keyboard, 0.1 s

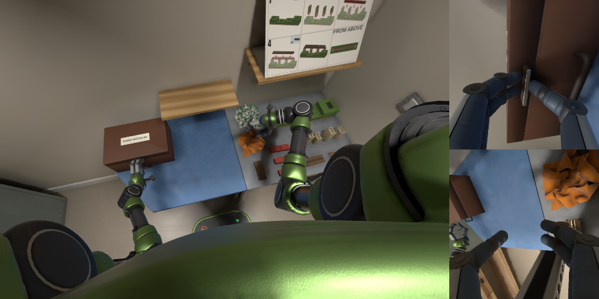R 141 776 444, -50 87 1, 87 50 -2, 46, tips 0 -32 145, 12 31 147, -12 31 147. L -446 903 332, -23 19 95, 4 98 -19, 10, tips 0 14 144, 12 -13 146, -12 -13 146. Base. Camera 1027, 0 91 41, 100 0 0

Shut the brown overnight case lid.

L> z4 middle 0 -1 0
